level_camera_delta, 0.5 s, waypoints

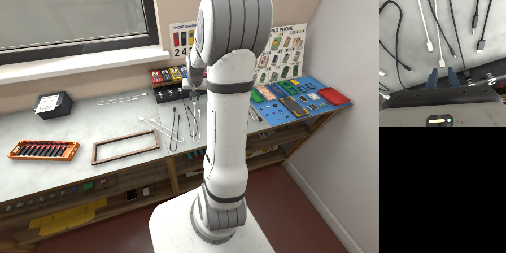R 24 520 627, 0 97 26, -100 0 2, 25. Base. Camera 572, 0 77 64, 100 0 0

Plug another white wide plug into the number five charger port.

R501539499500500500500 B500500500
